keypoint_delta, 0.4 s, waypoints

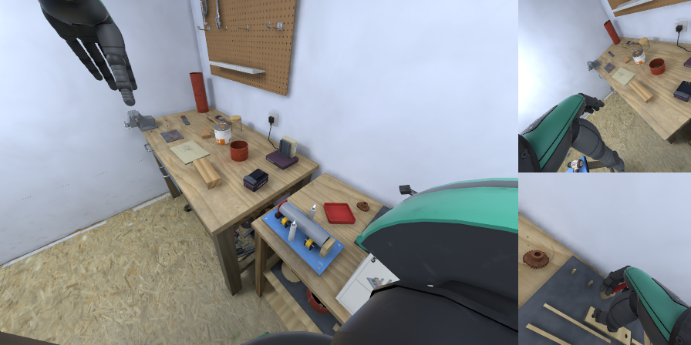R 569 535 369, 1 100 0, 76 -1 65, 33, tips 15 23 125, 24 71 125, 6 71 125, -10 40 66, -22 39 59. L -241 82 344, 0 100 0, 50 0 -87, 96, tips 15 12 123, 21 -106 124, 4 -106 125, -13 -107 122, -28 -104 102. Base. Head -30 38. Camera 625, 0 62 78, 100 0 0

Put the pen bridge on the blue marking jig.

R539504435504499504494500496t500504499i500499500m500499500r500500499l500500500 L500500498499500502499500502 B500500500 E500500
